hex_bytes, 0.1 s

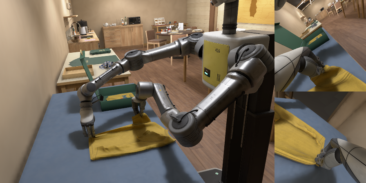R -285 612 985, -3 100 5, 14 5 -99, 0, tips 19 50 133, 27 53 136, 7 54 135, -11 51 131. L -18 569 1114, -2 100 7, 36 7 -93, 0, tips 18 -48 134, 27 -58 137, 5 -54 134, -11 -51 131. Base. Camera 649, -2 36 93, 100 7 0

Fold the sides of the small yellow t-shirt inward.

7F1803807800800800FFA800800800800800800800800800800800800800800800800800800FFF800800800800800800800800800800800800800800800
